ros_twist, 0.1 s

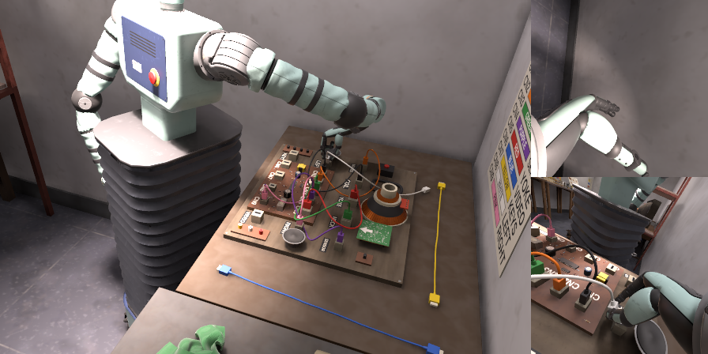R 380 -282 868, -34 -16 -93, -43 90 0, 3, tips 13 29 105, 13 51 106, 6 37 54. L 52 303 711, 94 1 35, -27 -61 74, 81, tips 13 10 103, 18 -89 104, 3 -90 105. Base. Camera -593 -1050 1613, 56 61 -56, 76 -65 4

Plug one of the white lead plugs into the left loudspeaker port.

right_twist: {linear: {x: 0.019, y: 0.010, z: -0.016}, angular: {x: 0.11, y: -0.19, z: 0.00}}
right_gripper: {position: 0.000}
right_thumb: {thumb_x: 0.000, thumb_y: 0.000, thumb_z: 0.000}
right_index: {index_x: 0.000, index_y: 0.000, index_z: 0.000}
right_middle: {middle_x: 0.000, middle_y: 0.000, middle_z: 0.000}
left_twist: {linear: {x: 0.000, y: 0.000, z: 0.000}, angular: {x: 0.00, y: 0.00, z: 0.00}}
left_gripper: {position: 0.081}
left_thumb: {thumb_x: 0.000, thumb_y: 0.000, thumb_z: 0.000}
left_index: {index_x: 0.000, index_y: 0.000, index_z: 0.000}
left_middle: {middle_x: 0.000, middle_y: 0.000, middle_z: 0.000}
cmd_vel: {linear: {x: 0.000, y: 0.000}, angular: {z: 0.00}}
